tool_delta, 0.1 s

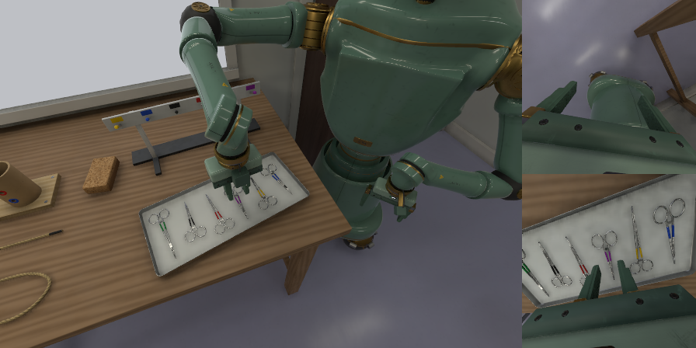R -65 465 321, -2 100 0, 90 2 44, 31. L 386 683 392, 0 100 0, -86 0 51, 110. Camera 1299, -1 78 63, 100 2 0

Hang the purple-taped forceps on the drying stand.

R500500503500499500500 L500500500
